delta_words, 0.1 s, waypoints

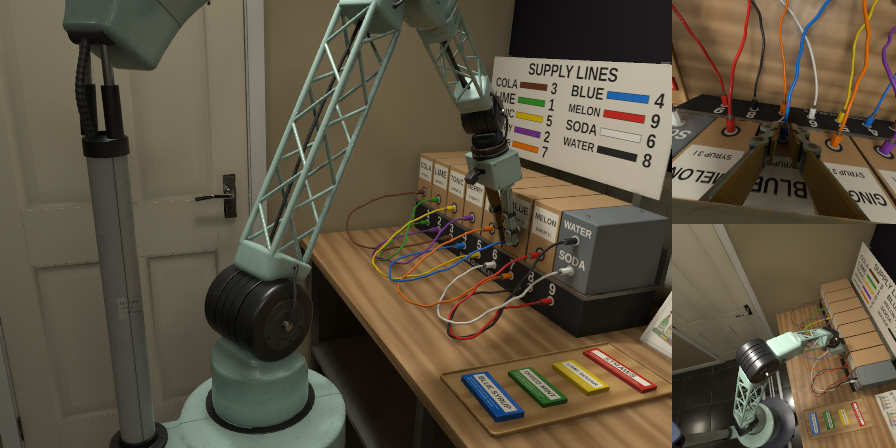R 470 468 1347, 33 94 11, -33 0 95, 20. Base. Camera 638, 1 32 95, 100 -2 0

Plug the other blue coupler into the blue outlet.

R right 0 tipaway 0 open 5 B500500500
